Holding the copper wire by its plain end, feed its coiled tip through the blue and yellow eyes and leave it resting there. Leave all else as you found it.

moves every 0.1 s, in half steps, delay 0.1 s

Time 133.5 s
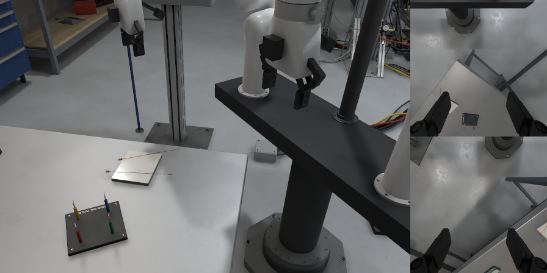C536 R445599501500600500549500413089e508542587 L537586405500600500549500413089e643532398

hold
L494502502
L486508507500502500496
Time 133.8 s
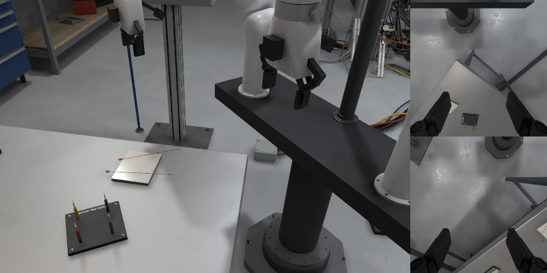C536 R445599501500600500549500413089e508542587 L537587405500600500549500413089e643532399

L467518516500504500500
L447530523500506500483
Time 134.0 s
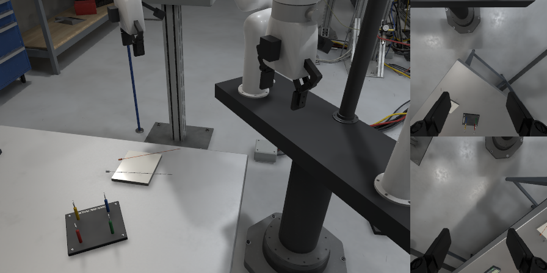C536 R445599501500600500549500413089e508542587 L534588407500600500548500412085e640531400

L428540530500508500500
L417546536500510500481
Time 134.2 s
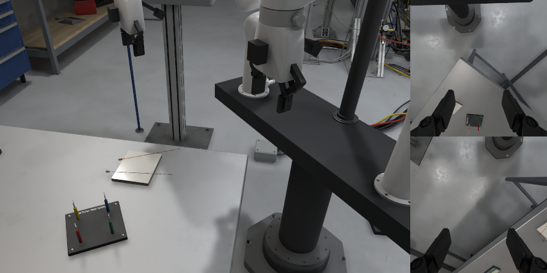C536 R445599501500600500549500413089e508542587 L529591409500600500547500412073e637530402

L412548540501510502500
L408550540501510502482
